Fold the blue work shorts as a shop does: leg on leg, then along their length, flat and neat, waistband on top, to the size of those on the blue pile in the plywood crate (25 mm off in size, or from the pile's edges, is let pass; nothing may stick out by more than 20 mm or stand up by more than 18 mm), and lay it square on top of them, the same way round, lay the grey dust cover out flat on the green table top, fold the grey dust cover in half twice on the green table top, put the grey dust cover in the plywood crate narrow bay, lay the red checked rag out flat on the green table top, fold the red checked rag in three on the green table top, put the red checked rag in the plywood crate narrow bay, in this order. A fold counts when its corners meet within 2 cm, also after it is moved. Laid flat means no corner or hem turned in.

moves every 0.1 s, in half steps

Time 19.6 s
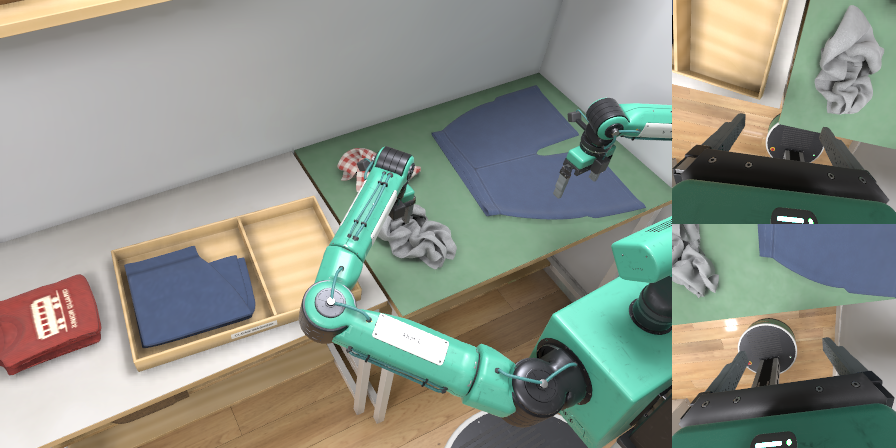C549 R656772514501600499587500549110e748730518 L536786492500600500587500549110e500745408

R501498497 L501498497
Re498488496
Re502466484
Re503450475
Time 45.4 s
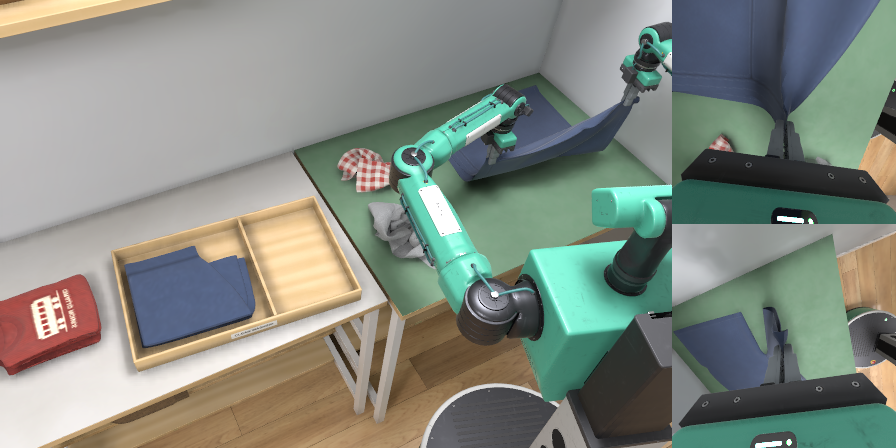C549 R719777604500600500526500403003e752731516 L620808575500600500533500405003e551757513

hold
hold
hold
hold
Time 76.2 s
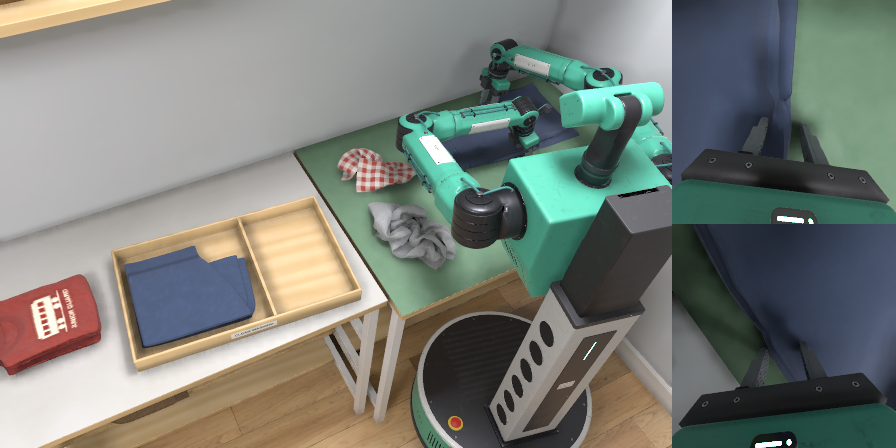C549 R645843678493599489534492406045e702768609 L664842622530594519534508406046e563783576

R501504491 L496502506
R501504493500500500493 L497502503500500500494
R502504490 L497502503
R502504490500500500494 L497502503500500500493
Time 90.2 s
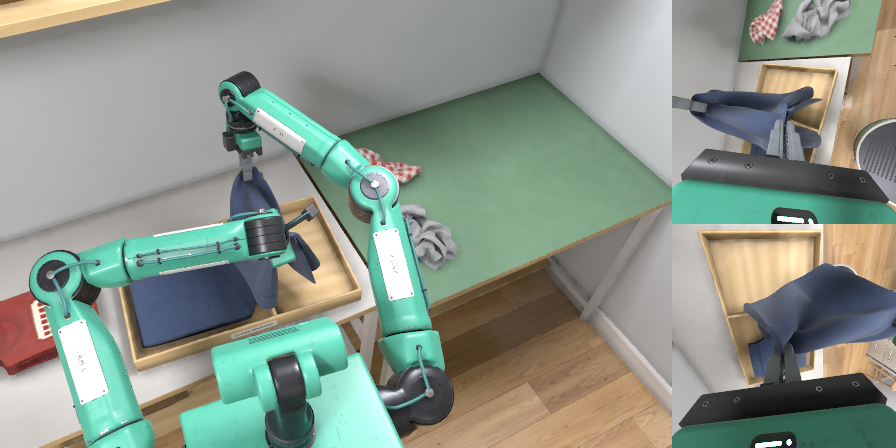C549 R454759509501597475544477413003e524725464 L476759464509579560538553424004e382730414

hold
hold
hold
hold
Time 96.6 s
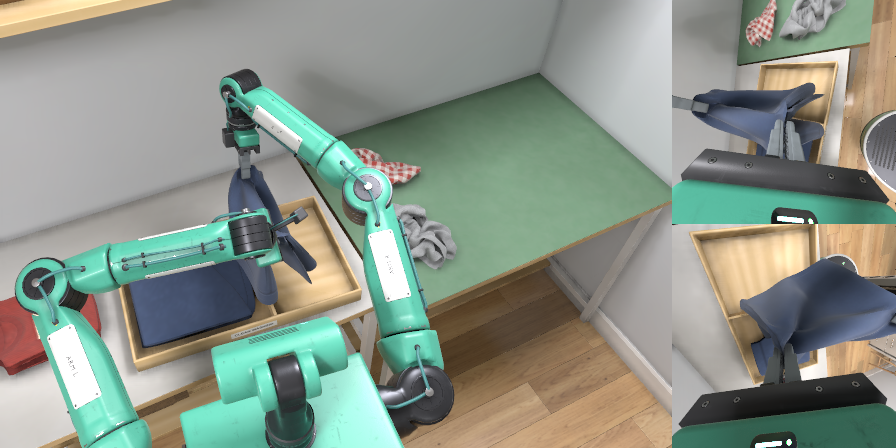C549 R452760511498596471534474410003e520727464 L469759464513579560529555421004e374733411

R489498511491524499500 L445498499502526506500
R491498510492524501500 L448500500502526506500
R491498510492526501500 L449500502503524507500
R492500508491526499500 L450500504503524507500
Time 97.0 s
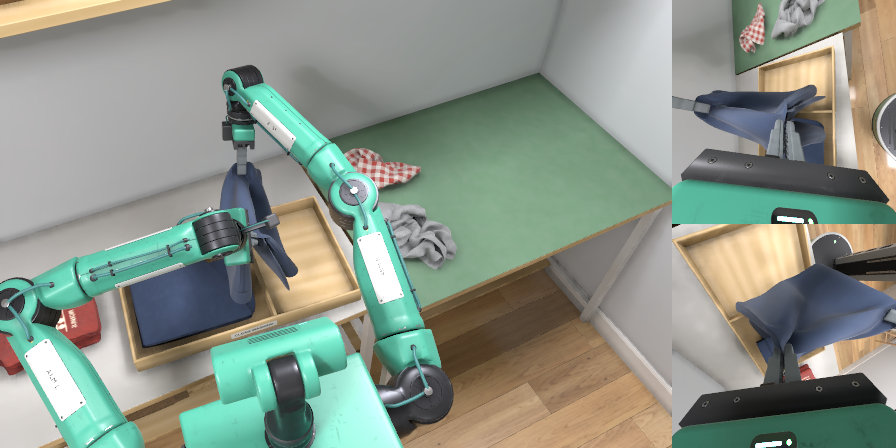C549 R450760515492594466518468407003e513730463 L458760465521579558512557418004e362738404

R492500506491524499500 L450498504502524506500
R493500505494524500500 L448498506502526506500
R493500503494524502500 L448498506504526505500
R494500502493524503500 L447498509504526505500e459524463
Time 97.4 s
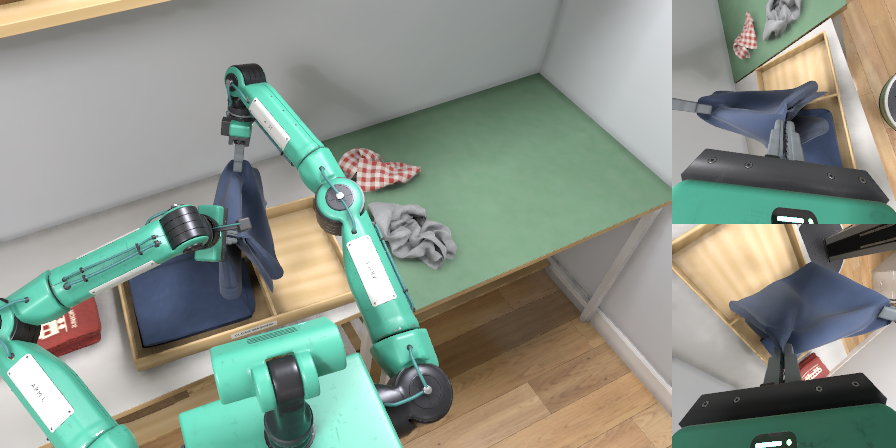C549 R448760517487592464503464407003e507732462 L448760466527579555496558419004e353744397

R494500500491524504500 L447498509504524505500
R491500499491524504500 L446498511504524505500
R493500499493526505500 L448500511507526506500
R492500497493524503500 L449500512507526506500
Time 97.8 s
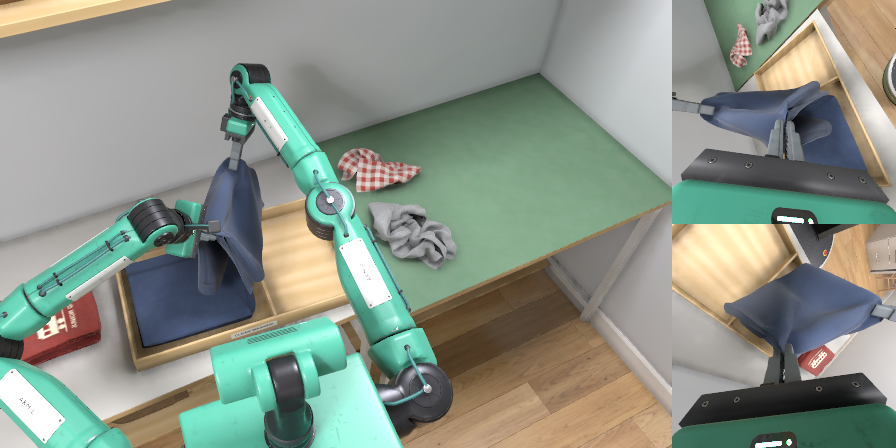C549 R445760518476589461486457411003e505734462 L436760468535578551478560423004e346748390

R499500498493526505500 L451498512506526504500
R493500494493524505500 L449498512504524505500
R498500494493524505500 L450500514504524505500
R493500494492524506500 L452498515506524504500
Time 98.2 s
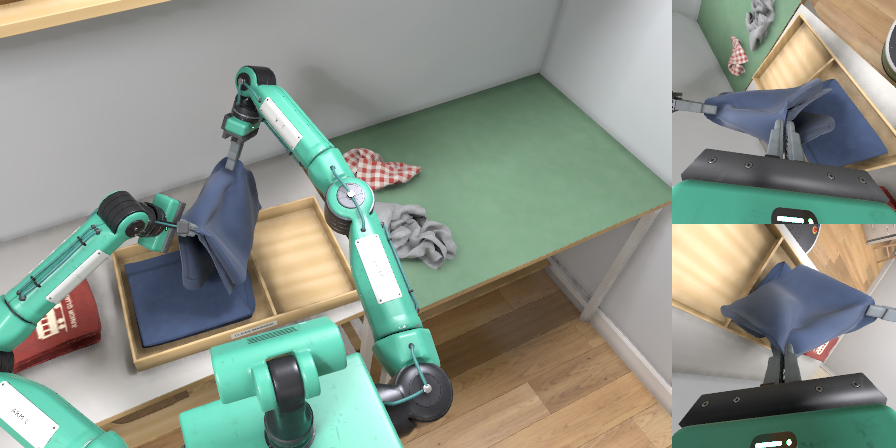C549 R443761519467586462472452417003e514734465 L425761471541578547463562431004e342753385

R491500495494524507500 L450498516506526504500
R491498495494524507500 L449498519506526504500
R491498495494524507500 L452500520506526504500e496516495
R489498494494524507500 L454500519508524503500e500510500
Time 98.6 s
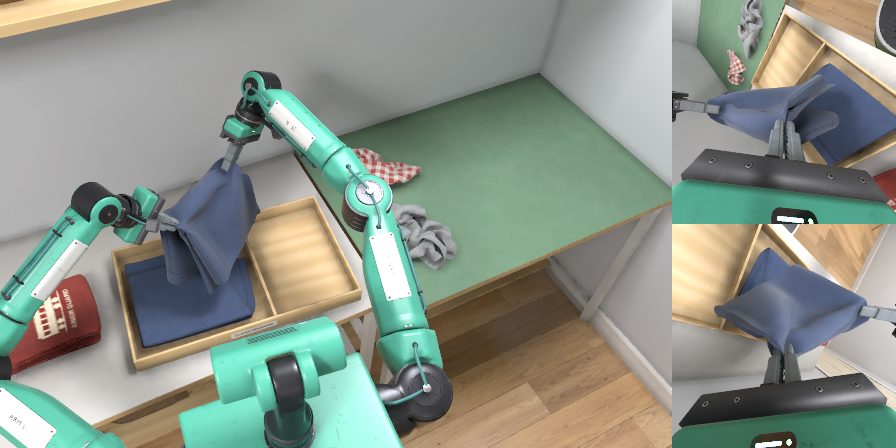C549 R441761518457583464461447425003e523735468 L414761476548577542449563441004e340757383

R488498492494524507500e529508507 L454498519507524501500e503512503
R488498492495524509500e534502508 L452498520505524502500e506512508
R489496494495524509500 L455498521506526504500
R489500494494524507500 L456500520508526503500
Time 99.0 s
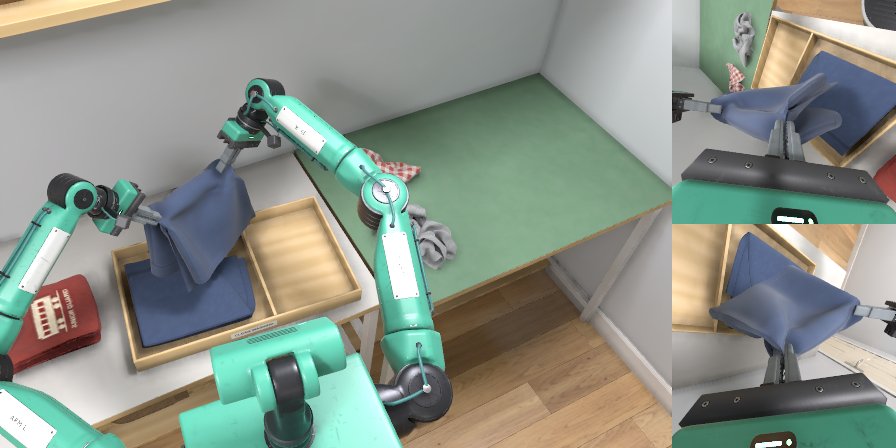C549 R437761517447579469451442434003e531736469 L403761480554576536439564454004e340759383

R486498493495524509500 L457498522507526501500
R484498492497524508500 L455500523507524501500
R484498492497524508500 L458500524507524501500
R485498489498524510500 L458498524507526501500
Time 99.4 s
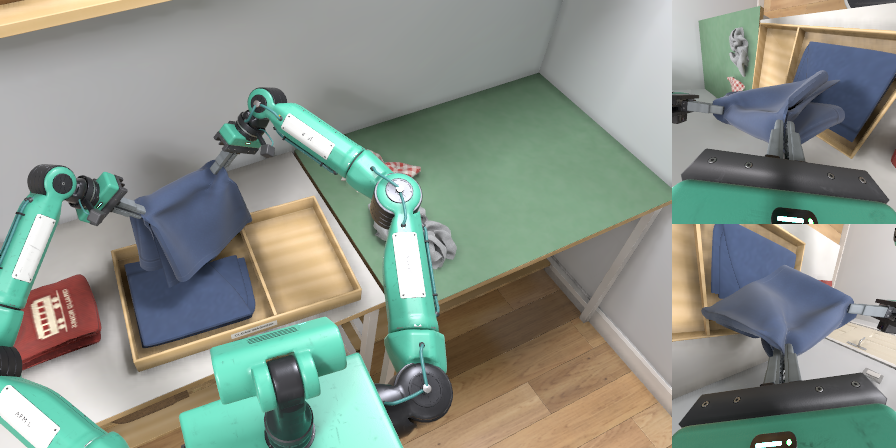C549 R434762516440576476445438444003e538736470 L395762484559575530432566467004e343761387

R484498487498524510500 L458498524507526501500
R483498490498524510500 L459498526507526501500
R482498488497522508500 L461498525507524501500
R482498488499520507500 L466498523506522500500
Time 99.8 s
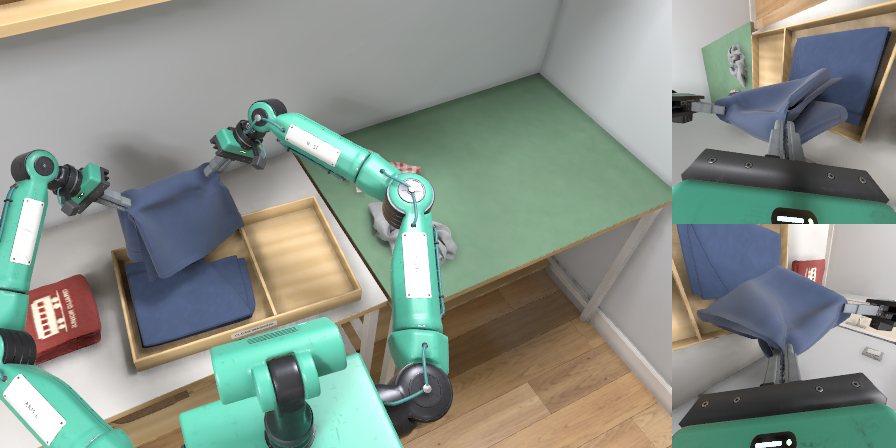C549 R430762514431571487440433456003e544736470 L385762491564574521427567485004e348759394

R485498489499518507500 L472498520504520500500
R490498491498514505500 L478498515504514500500
R495498493497510503500 L485498511503510503500
R498496494
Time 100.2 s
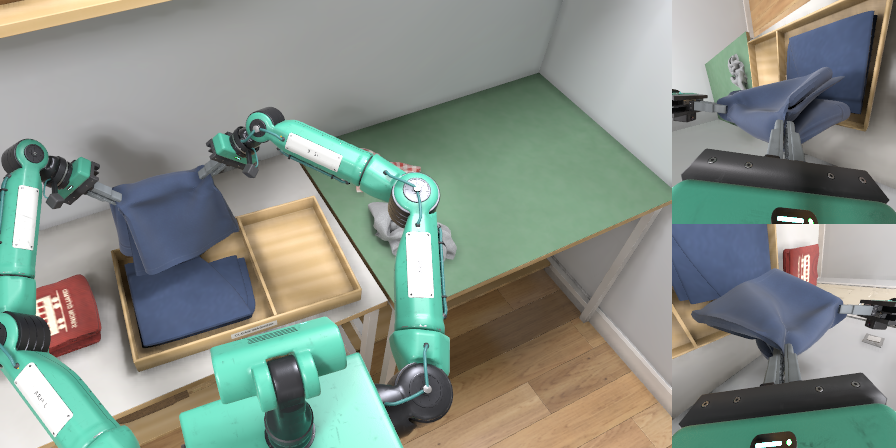C549 R427762513427568493438430464003e547736469 L380762495566574515426567495004e354756400

hold
hold
hold
hold
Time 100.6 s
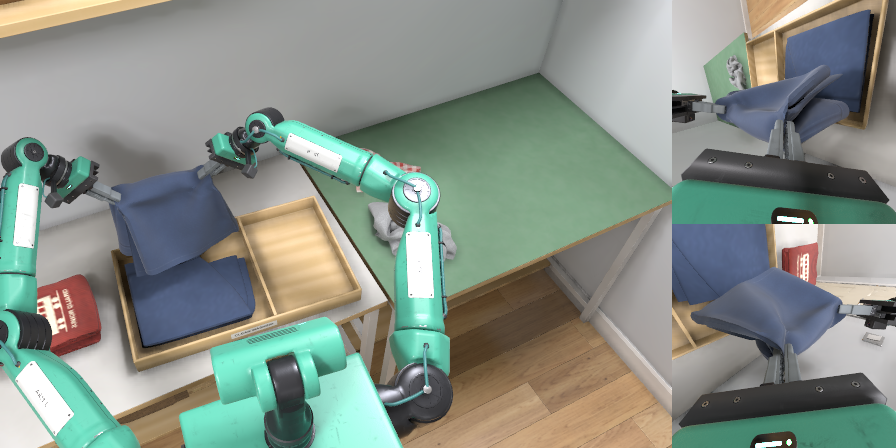C549 R427762513427568493438430464003e547735469 L379762495565574515425566496004e354756400

hold
L503496497
R504498498 Le505496502
L503496497502502499500
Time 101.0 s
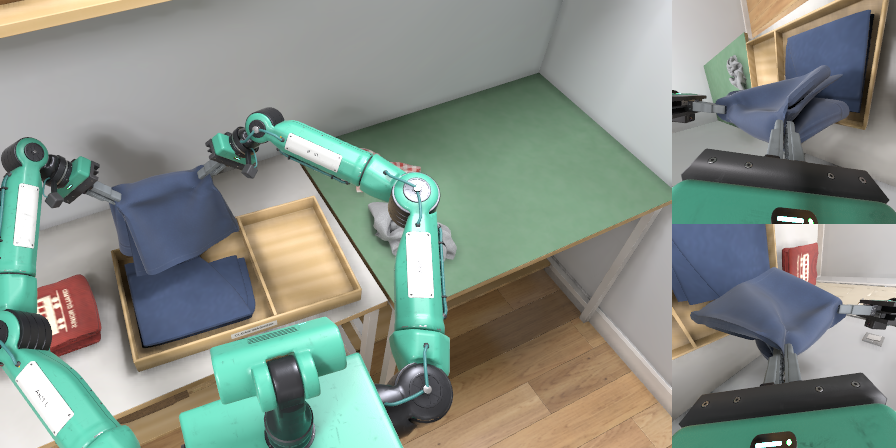C549 R427762513427568493438430464003e547735469 L380762495565574515425566496004e354756400

hold
hold
L503498497500500500500
hold
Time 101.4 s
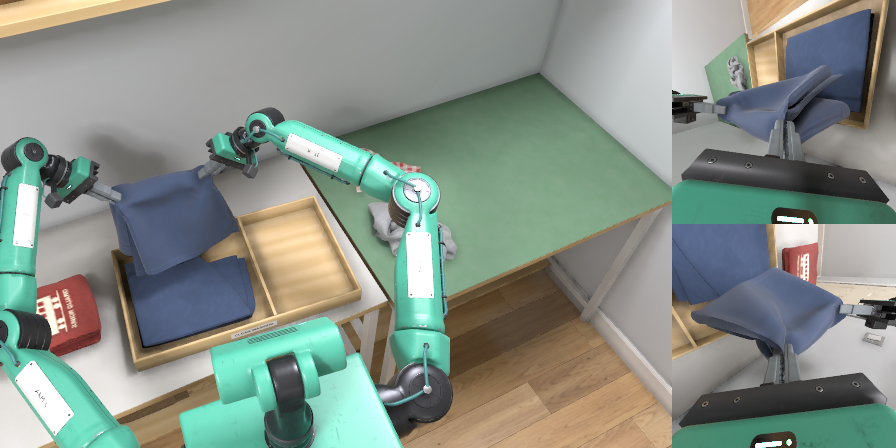C549 R427762513427568493438430464003e547736469 L380762495566574515426567497004e354756400

hold
hold
hold
hold
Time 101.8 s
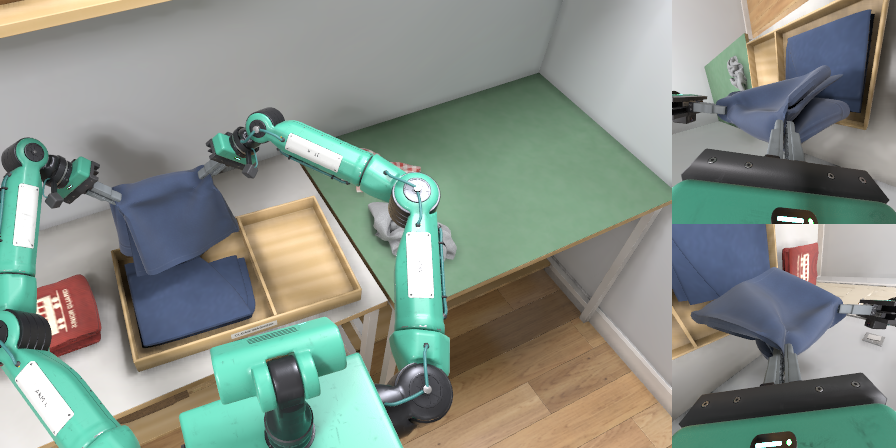C549 R427762513427568493438430464003e547736469 L380762495566574515426567496004e354756400

hold
hold
hold
hold
hold
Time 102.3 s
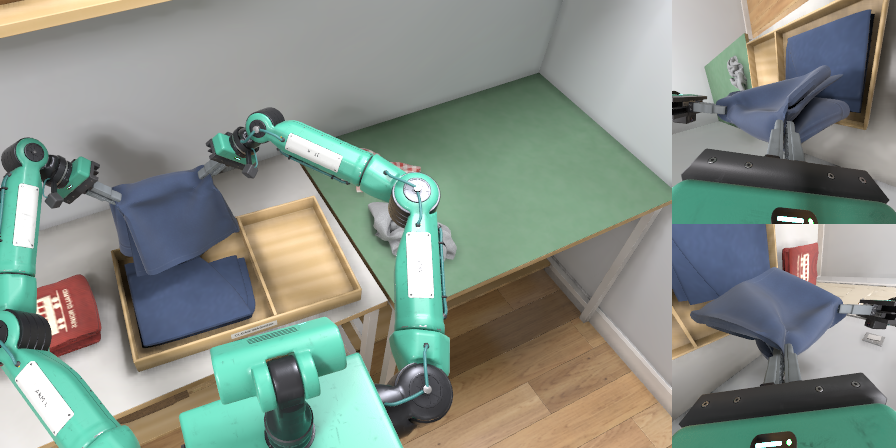C549 R427762513427568493438430464003e547736469 L380762495566574515426567496004e354756400

hold
hold
hold
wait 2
B502500500
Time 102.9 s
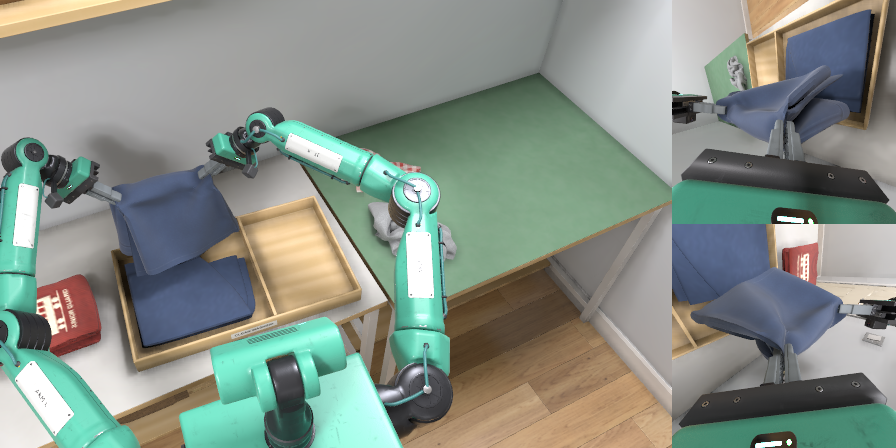C549 R427762513427568493438430464003e547736469 L380762495566574515426567496004e354756400

B510500500
B522500500
B532500500
B534500500
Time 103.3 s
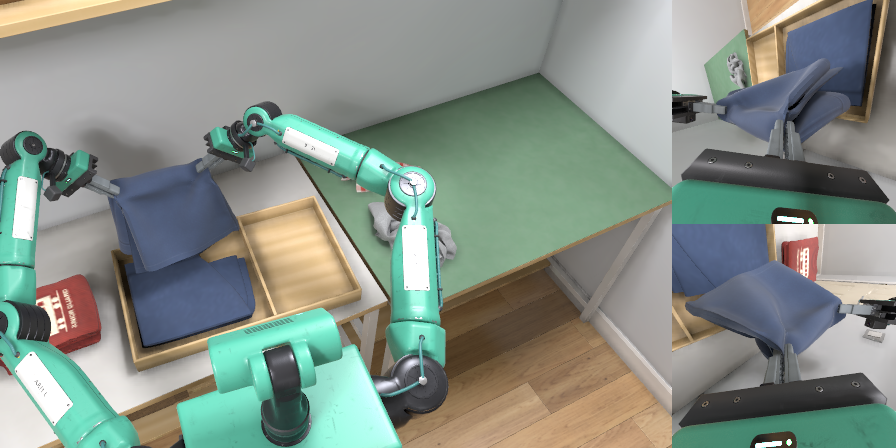C549 R424762520427568493438430464003e544736477 L377762501566574515426567496004e352756408

B529500500
B517500500
hold
hold
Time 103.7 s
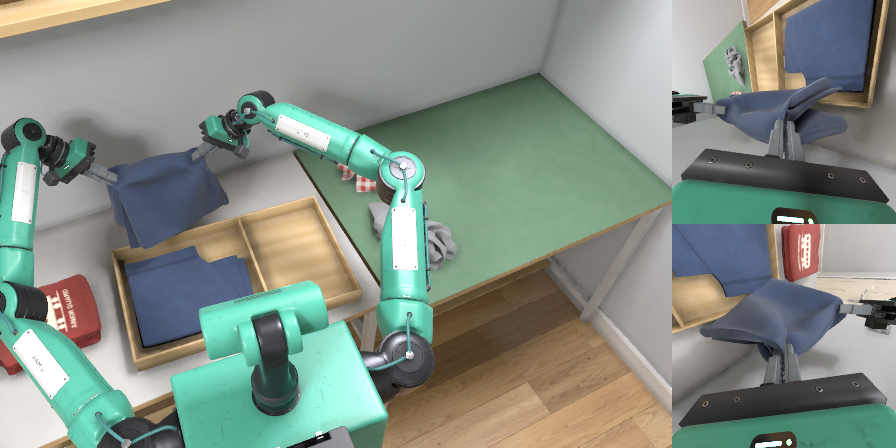C549 R421763528427568493438430464003e542735484 L374762510566574515426567496004e348756415

hold
hold
hold
hold
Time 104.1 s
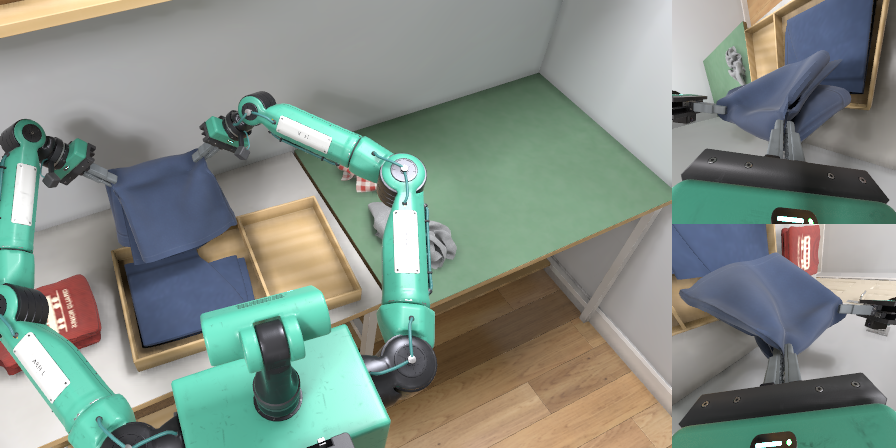C549 R421762527427568493438430464003e541736484 L374762509566574515426567496004e349756415

hold
hold
hold
hold
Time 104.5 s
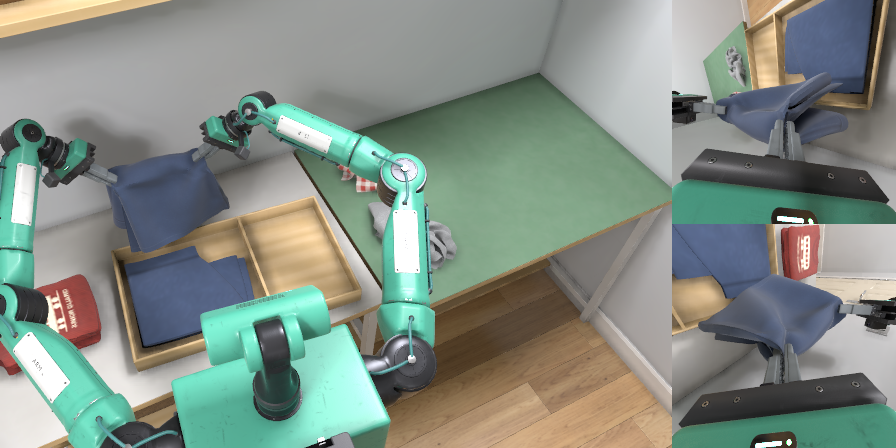C549 R421762527427568493438430464003e541735484 L374762509566574515426567496004e349756415

hold
R503500497503500501500 L503500497503500503500
R502500495507502501500 L504500494508500503500
R504504494512502502500 L503504492513498505500
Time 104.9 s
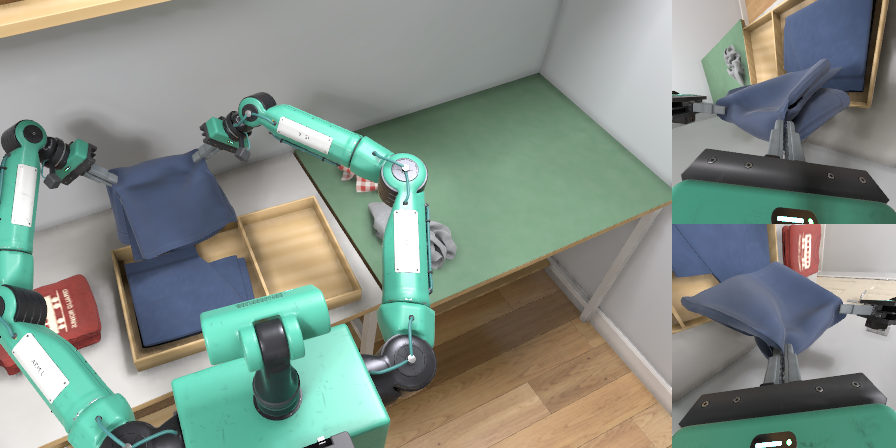C549 R421763527427568495438431463003e542735484 L375762509565574517425566498004e347756414

R504504494515502500500 L501506493516498508500
R504508494515502500500 L501508493517498510500
R504508494516502502500 L504508494519498509500
R504508494516502502500 L504508494519498509500
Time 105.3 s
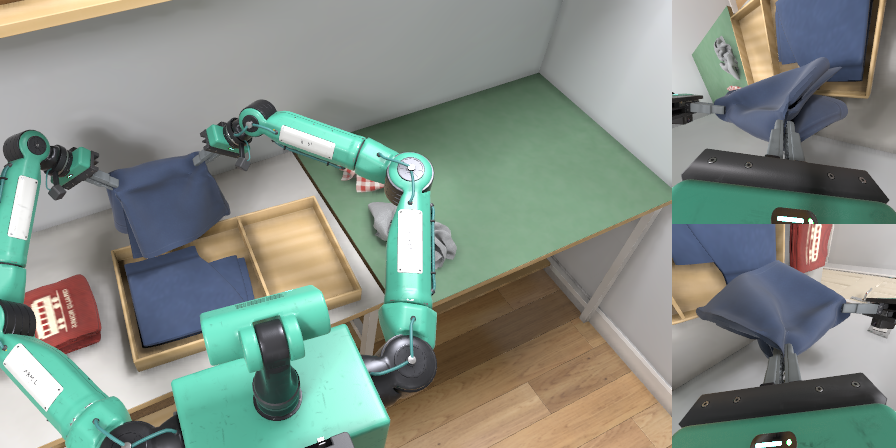C549 R422765526427568503438435456003e546734483 L375765508559576527421561504004e342760408

R505506496518502501500 L504508494519498509500
R505506496518502501500 L504506494519498509500
R506506493518502501500 L504506494517498510500
R506508493518502501500 L504506494518498512500
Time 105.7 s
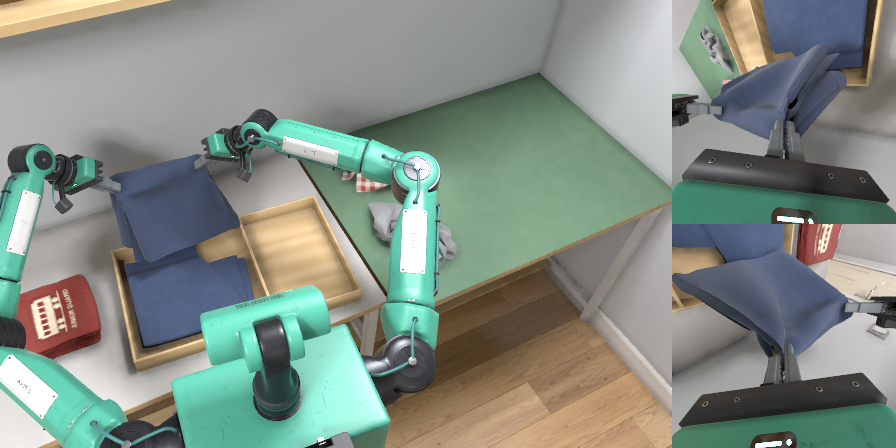C549 R422767526426566513438440449003e549732482 L375767508553576538416554510004e338764402

R504508494516502502500 L504506494520498511500
R504506494515502500500 L502506495516498508500e486510478
R504504494513502501500 L502504495514500507500
R504502494511500500500 L502502495511500506500
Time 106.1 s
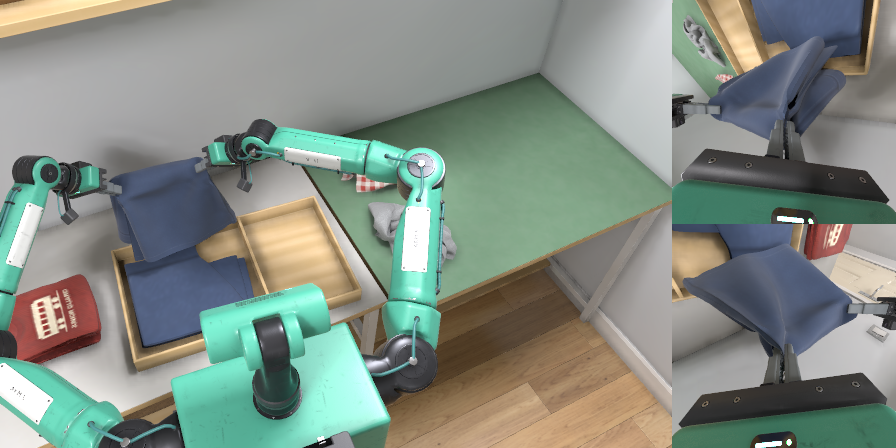C549 R423768525426564521438446444003e551729481 L375768507548574547413546515004e335765397

R503502497507500501500 L504504494509500505500
R502498499
hold
hold
